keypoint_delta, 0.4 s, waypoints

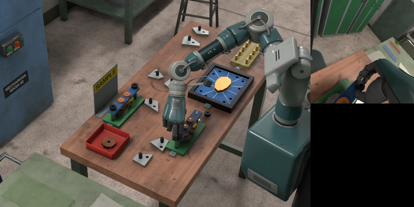R 121 1262 1322, 0 100 -2, -12 -2 -99, 19, tips 13 30 124, 24 63 126, 6 65 125, -10 41 60, -21 41 54. Base. Camera 1347, 2 65 76, 100 -3 0

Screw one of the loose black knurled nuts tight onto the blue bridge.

R499500500494501505507501495t500498500i500503500m500502500r500500501l500500500 B500500500
